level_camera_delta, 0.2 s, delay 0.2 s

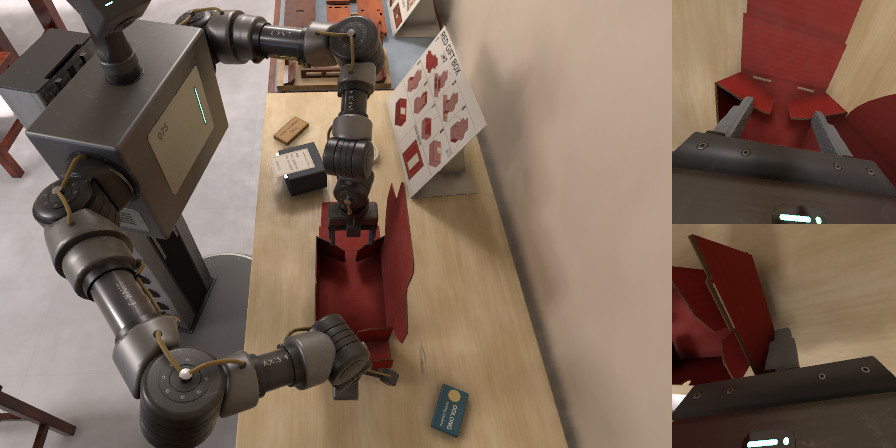R 19 971 301, 5 98 21, 1 21 -98, 0. L 35 939 618, 0 100 1, 100 0 2, 82. Base. Camera 1028, 0 82 58, 100 0 0

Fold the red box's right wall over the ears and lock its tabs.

R501500499501500499500 L499503498
